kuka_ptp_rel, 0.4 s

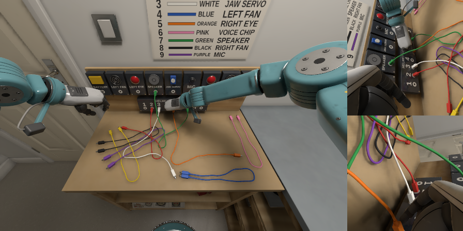R joints 113 10 -134 79 52 -7 16, 645 1 57, 60 -4 -80, 6 100 -1, 11, tips 15 28 124, 15 66 125, 6 42 74. L joints 64 67 -37 130 69 -74 -9, 490 267 196, 35 24 -91, -57 82 0, 11, tips 16 -29 124, 15 -66 126, 6 -43 74. Torso joints 238. Base. Head 0 46. Camera 177 0 494, 70 0 -72, 0 -100 0

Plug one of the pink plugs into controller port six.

R: PTP_REL {A1 3.12, A2 7.95, A3 7.21, A4 14.04, A5 -2.24, A6 -9.79, A7 -1.16}
R: GRIP(11.2)
R: SET_index({index_x -0.3, index_y -1.1, index_z 0.1})
L: PTP_REL {A1 0.26, A2 0.01, A3 0.13, A4 0.13, A5 0.18, A6 -0.25, A7 0.10}
L: GRIP(10.4)
SET_torso({t1 -1.3})
